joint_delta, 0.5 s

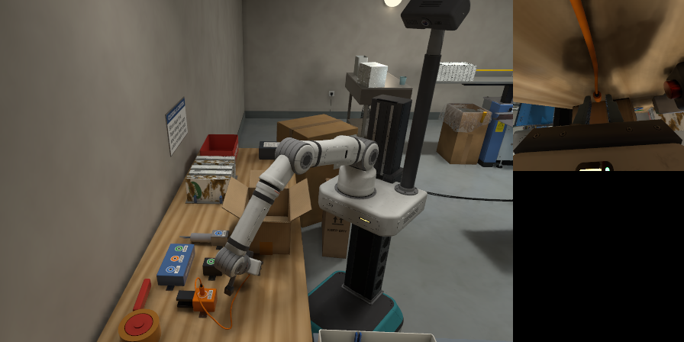R joints 1 70 69 -17 88 -15, 564 -77 21, -70 -28 -65, 37 -93 0, 26. Torso joints 549. Base. Camera 1218 620 841, -63 -65 -43, -72 70 -1

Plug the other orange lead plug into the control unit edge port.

R500501498500500500474 B500500500
